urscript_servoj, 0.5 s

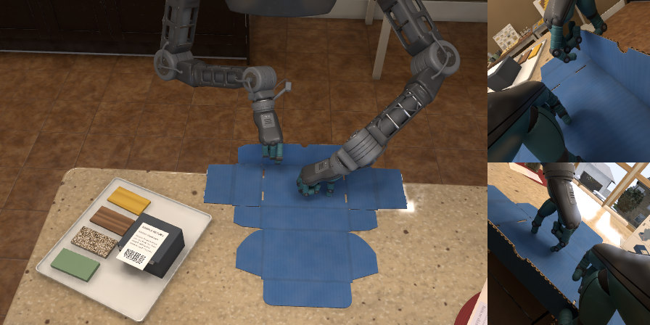R joints 9 18 -50 120 -7 -79 40, 413 5 49, 7 3 -100, 96 27 8, 29, tips 15 17 107, 16 78 107, 6 43 74, -10 40 66. L joints 45 38 -62 86 87 -62 -58, 513 119 17, 1 0 -100, -2 100 0, 38, tips 15 -6 125, 16 -73 125, 6 -44 71, -10 -41 63. Torso joints 485. Base. Camera 1453 26 1150, -67 -7 -74, -8 100 -2
servoj([0.1657, 0.3095, -0.8810, 2.0935, -0.1164, -1.3765, 0.6909]) # right
rq_move(179) # right
set_thumb([0.015, 0.017, 0.107]) # right
set_index([0.016, 0.078, 0.107]) # right
set_middle([0.006, 0.043, 0.074]) # right
set_ring([-0.010, 0.040, 0.066]) # right
servoj([0.7833, 0.6662, -1.0781, 1.4963, 1.5173, -1.0789, -1.0123]) # left
rq_move(154) # left
set_thumb([0.015, -0.006, 0.125]) # left
set_index([0.016, -0.073, 0.125]) # left
set_middle([0.006, -0.044, 0.071]) # left
set_ring([-0.010, -0.041, 0.063]) # left
set_torso([0.485])
set_base([0.000, 0.000, 0.0000])

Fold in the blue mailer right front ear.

servoj([0.1286, 0.5347, -0.8672, 2.2056, 0.1082, -1.1694, 0.5075]) # right
rq_move(177) # right
set_thumb([0.015, 0.016, 0.107]) # right
set_index([0.015, 0.078, 0.108]) # right
servoj([0.7774, 0.6604, -1.0902, 1.4927, 1.5007, -1.0717, -1.0013]) # left
rq_move(130) # left
set_thumb([0.015, -0.004, 0.125]) # left
set_index([0.015, -0.089, 0.125]) # left
set_middle([0.006, -0.044, 0.072]) # left
set_ring([-0.010, -0.041, 0.065]) # left
